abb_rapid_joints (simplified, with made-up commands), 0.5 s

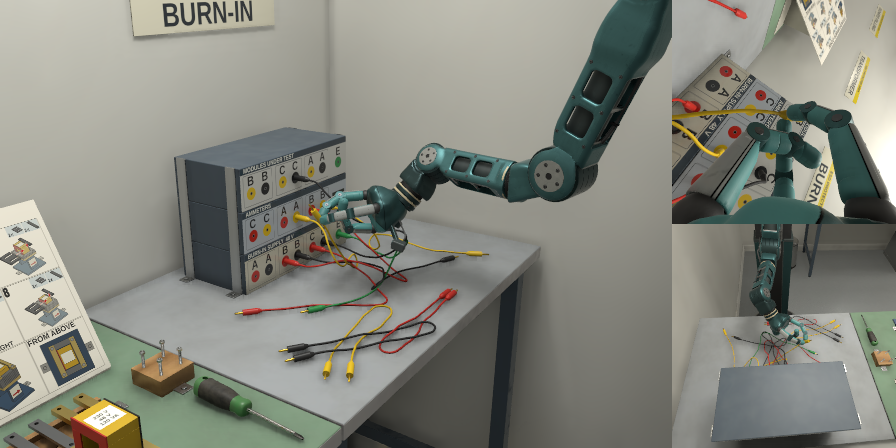R joints 11 13 77 37 -66 -70, 599 90 1011, 66 74 -13, 2 16 99, 19, tips 0 30 106, 11 6 150, -10 6 150. Torso joints 836. Base. Camera -130 1079 1441, 55 -77 -34, -82 -58 -1
MoveAbsJ [10.7,13.1,76.9,36.7,-66.4,-69.6], v10, fine, tool0;
g_MoveTo 19.1;
Set_thumb [0.0,29.6,105.9];
Set_index [11.0,6.4,150.0];
Set_middle [-9.7,5.6,150.1];
Set_torso [835.6];
Set_base [0.0,0.0,0.0];

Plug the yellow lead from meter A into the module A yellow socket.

MoveAbsJ [8.9,13.1,76.9,44.9,-41.7,-69.5], v200, fine, tool0;
g_MoveTo 19.3;
Set_thumb [0.0,29.5,106.1];
Set_index [-9.9,-5.6,134.4];
Set_middle [11.2,-6.4,134.4];
